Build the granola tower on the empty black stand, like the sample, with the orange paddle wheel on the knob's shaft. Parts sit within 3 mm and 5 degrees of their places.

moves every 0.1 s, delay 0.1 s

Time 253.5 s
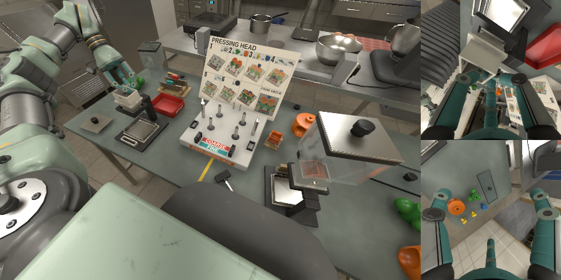C552 R626532273535583543589456513142t500418647i571541647m429541647e639527205 L426594379545583468460551577000t500505645i506496645m494497645e396555328 E527552

L500506498
L500506499
L501506498
L501506499
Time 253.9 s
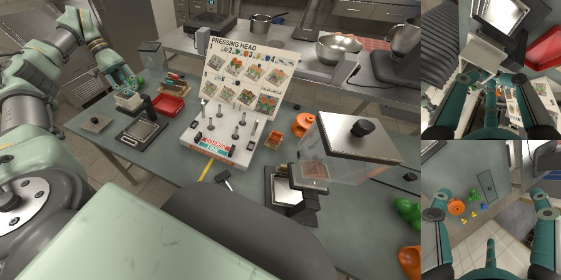C552 R626532273535583543589456513142t500418647i571541647m429541647e639527205 L426596378545583468460551577000t500505645i506496645m494497645e395556327 E527552

L501506498
L500506498
L500506498
L500506499
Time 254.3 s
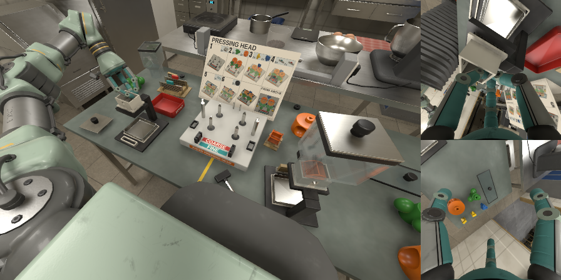C552 R626532273535583543589456513142t500418647i571541647m429541647e639527205 L426599378545583468461551577000t500505645i506496645m494497645e395557327 E527552

hold
hold
hold
Li474515479m526514479
Lt500488492i481511486m518510486
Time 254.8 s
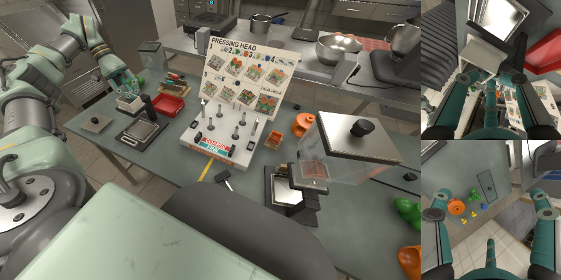C552 R626532273535583543589456513142t500418647i571541647m429541647e639527205 L426601379545583468460551577000t500505645i506496645m494497645e395558327 E527552

L500499498t500502498i497502496m503501496
L500498498t500512502i508495501m492494501
Lt500512502i510494502m490493502
L500495499i510493502
L501487499i506496502
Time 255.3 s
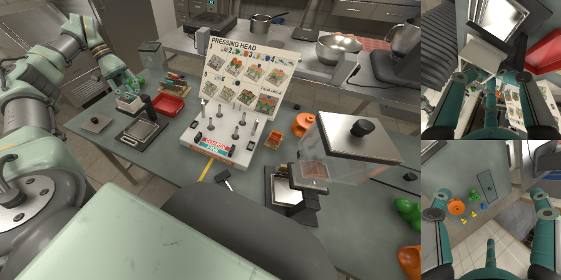C552 R626532273535583543589456513142t500418647i571541647m429541647e639527205 L426601378545583468460551577011t500514646i512493646m489494645e395558327 E527552

L501479499i502499500
L501471498i499501500
L501467498
L500474498
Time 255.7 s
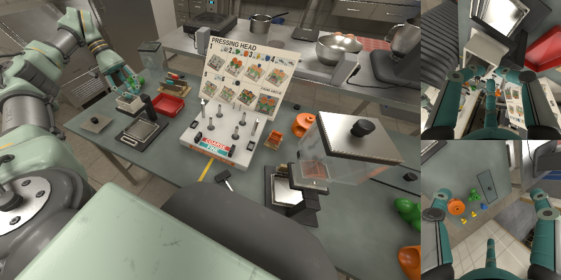C552 R626532273535583543589456513142t500418647i571541647m429541647e639527205 L426596379545583468460551577022t500518647i517490647m484491647e396556327 E527552

hold
L500493498
hold
hold
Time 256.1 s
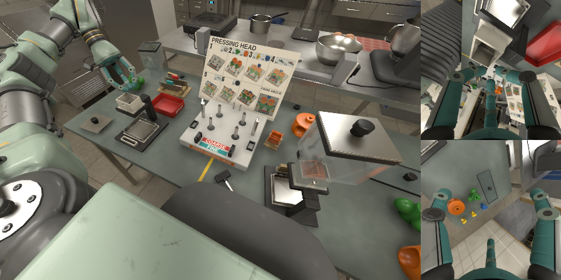C552 R626532273535583543589456513142t500418647i571541647m429541647e639527205 L426590378545584468460551577021t500518647i516491647m484491647e396553328 E527552

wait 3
L502499498
L503499498
hold
hold
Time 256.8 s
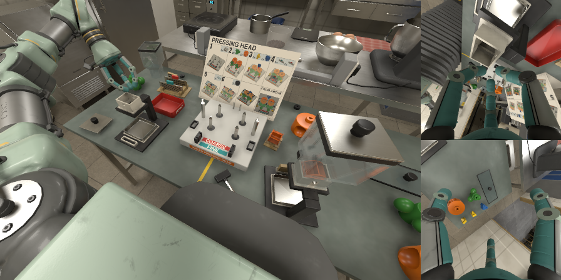C552 R626532273535583543589456513142t500418647i571541647m429541647e639527205 L427590378545583468460551577021t500518647i516491647m484491647e396553328 E527552

hold
L511496496507504499500t500498500i499501500m502501500
L522492494514508498500t500497499i496502498m504502498
L538487490523513497500t500491496i489506494m511507494
L550482487529516496500t500497499i496502498m504503498
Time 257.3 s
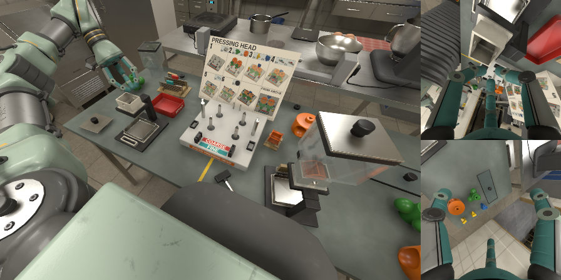C552 R626532273535583543589456513142t500418647i571541647m429541647e639527205 L429589378544585471463547580018t500517646i515492646m485491646e394554326 E527552

L563480485535521497500t500493497i492505496m508505496
L572479483538524498500t500505502i506497503m495497503e493504493
L578481482538527500500t500504502i505497503e502502502
L581483482537528502500i506496504
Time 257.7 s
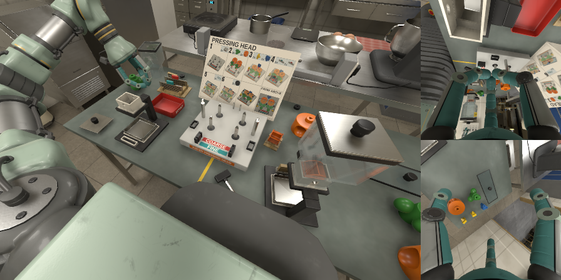C552 R626532273535583543589456513142t500418647i571541647m429541647e639527205 L446585375542590492482517597003t500511644i508496643m492496643e390557322 E527552

L582487482535530505500m497498502
L582490482532530507500
L582493482529531509500
L582495483527531511500
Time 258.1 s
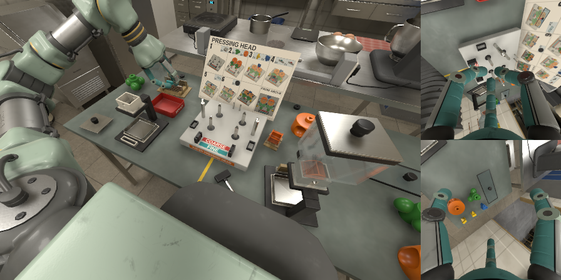C552 R626532273535583543589456513142t500418647i571541647m429541647e639527205 L471580371539591515514479597016t500516646i514492647m486492646e395557327 E527552

L582496483524531512500
L582497483522532513500
L582498483518532514500
L582499484516533516500
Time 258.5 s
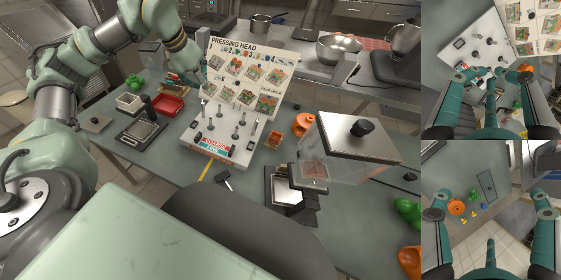C552 R626532273535583542589456513142t500418647i571541647m429541647e638527205 L497580366535590527548458577016t500516646i514492647m486492647e413555339 E527552

L581502484513534516500
L581506485511535516500
L579514485508536516500
L577521486505536516500
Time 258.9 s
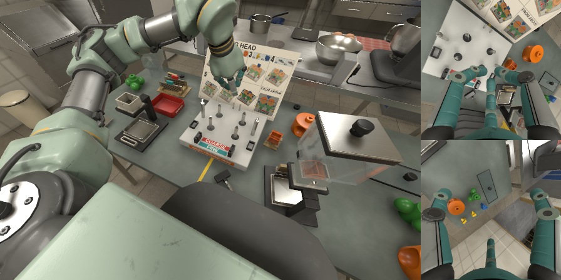C552 R626532273535583543589456513142t500418647i571541647m429541647e638527205 L522580362529591529578460547016t500516646i514492647m486492647e438548347 E527552

L573531487502538515500
L569538488499539514500
L563547489496541513500
L558552490494542512500
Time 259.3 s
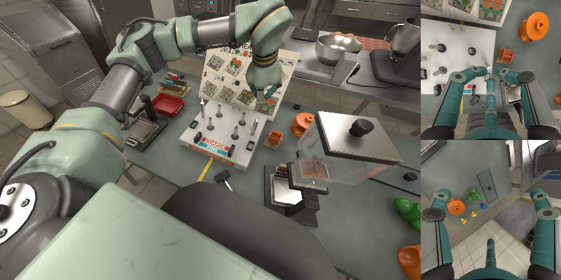C552 R626532273535583543589456513142t500418647i571541647m429541647e638527205 L546589357523595521596474510016t500516646i514492647m486492647e463546348 E527552

L553555491491542510500
L548554492490540508500
L541549494489537506500
L533544495490532504500
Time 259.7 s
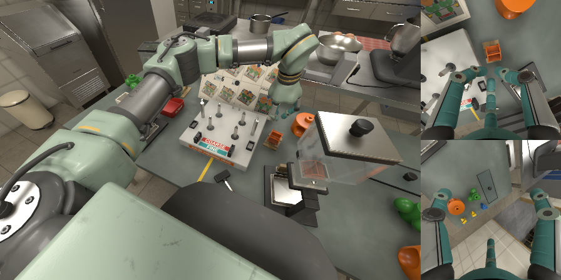C552 R626532273535583543589456513142t500418647i571541647m429541647e638527205 L564606354516599503594486468016t500516646i514492647m486492647e484552344 E527552

L522537497492522502500
L512530498
L504519499498505499500
L500510499
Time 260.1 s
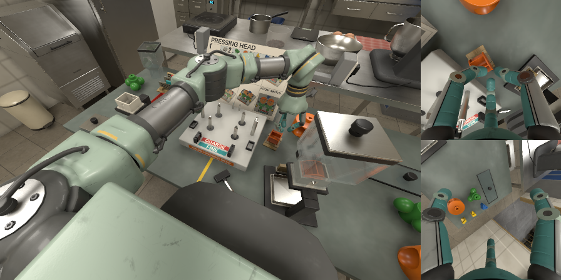C552 R626532273535583543589456513142t500418647i571541647m429541647e637527205 L573619353511599489582485445016t500516646i514492647m486492647e498558337 E527552

hold
hold
hold
hold
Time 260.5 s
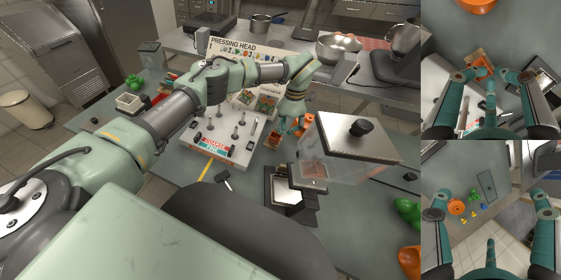C552 R626532273535583543589456513142t500418647i571541647m429541647e638527205 L573622352512599489581484443016t500516646i514492647m486492647e499560337 E527552

hold
hold
L496498500
hold
hold
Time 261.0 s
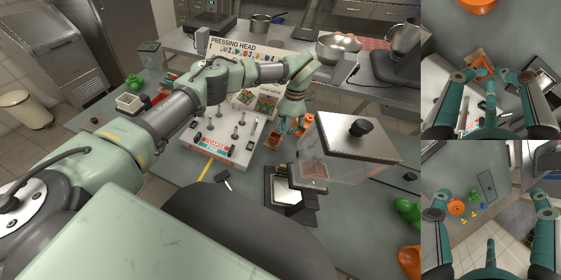C552 R626532273535583543589456513142t500418647i571541647m429541647e638527205 L573622353512599489581484443016t500516646i514492647m486492647e499560337 E527552

hold
hold
L498504500500500501500
L498510500
L498516500
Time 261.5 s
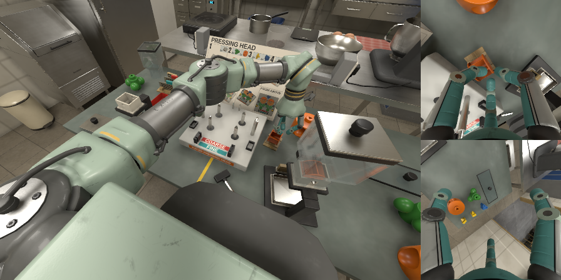C552 R626532273535583543589456513142t500418647i571541647m429541647e638527205 L573622353512599489581484443016t500516646i514492647m486492647e498560337 E527552

L498519500
L498517501
L498514500500500500500
L498508500
